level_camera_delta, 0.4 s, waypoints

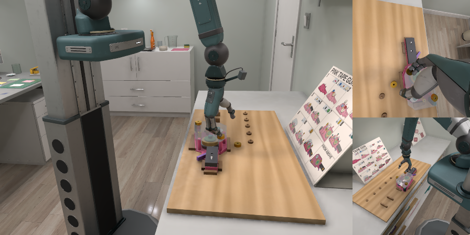R 155 374 908, 51 80 32, -68 60 -42, 59, tips 15 13 124, 24 90 125, 6 83 126. Base. Camera 493, -1 36 93, 100 3 0

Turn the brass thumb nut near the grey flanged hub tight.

R482501512500387500494i500490500m500498500 B500500500
